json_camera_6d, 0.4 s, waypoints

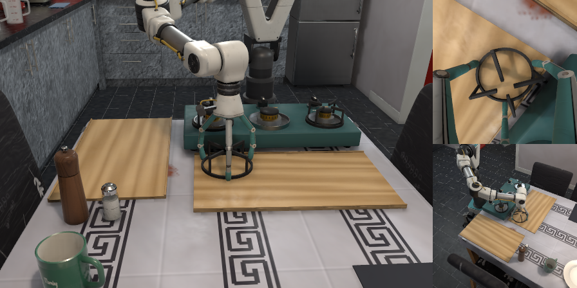R 30 52 1107, -1 90 44, -1 -44 90, 136, tips 0 -74 199, 65 38 199, -65 38 199. Base. Camera 549, 1 -90 -44
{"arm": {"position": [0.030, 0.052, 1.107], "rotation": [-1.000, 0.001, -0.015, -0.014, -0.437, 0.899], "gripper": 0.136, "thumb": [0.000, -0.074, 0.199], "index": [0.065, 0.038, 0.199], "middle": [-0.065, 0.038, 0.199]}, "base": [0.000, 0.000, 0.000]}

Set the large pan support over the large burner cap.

{"arm": {"position": [0.034, 0.028, 1.097], "rotation": [-1.000, 0.001, -0.015, -0.014, -0.435, 0.900], "gripper": 0.120, "thumb": [0.000, -0.048, 0.200], "index": [0.033, 0.019, 0.200], "middle": [-0.034, 0.020, 0.200]}, "base": [0.000, 0.000, 0.000]}
